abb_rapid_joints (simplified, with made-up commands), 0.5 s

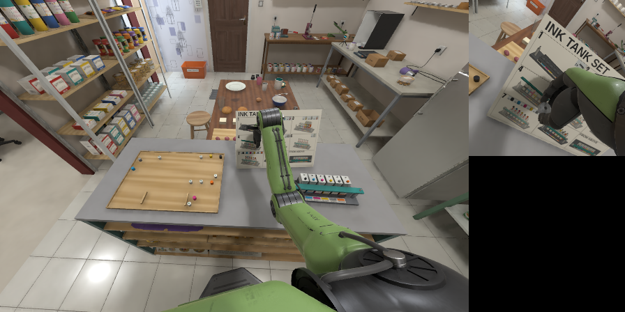R joints 36 9 93 -97 11, 622 -234 175, -6 0 -100, 97 -25 -6, 18, tips 15 31 124, 24 64 125, 6 64 125, -10 42 56. Torso joints 790. Base. Camera 127 -17 683, 65 -14 -75, -21 -98 0
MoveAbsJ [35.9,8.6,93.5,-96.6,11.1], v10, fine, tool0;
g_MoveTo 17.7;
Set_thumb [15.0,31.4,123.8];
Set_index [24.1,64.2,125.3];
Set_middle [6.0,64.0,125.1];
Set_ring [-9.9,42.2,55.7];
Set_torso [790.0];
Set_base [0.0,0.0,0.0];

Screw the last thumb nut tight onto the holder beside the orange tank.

MoveAbsJ [35.8,8.6,93.7,-96.7,11.1], v500, fine, tool0;
g_MoveTo 2.9;
Set_thumb [16.8,46.1,119.5];
Set_index [22.1,55.2,122.3];
Set_middle [5.5,57.6,122.3];
Set_ring [-9.9,43.2,55.7];
Set_base [0.0,0.0,-17.5];
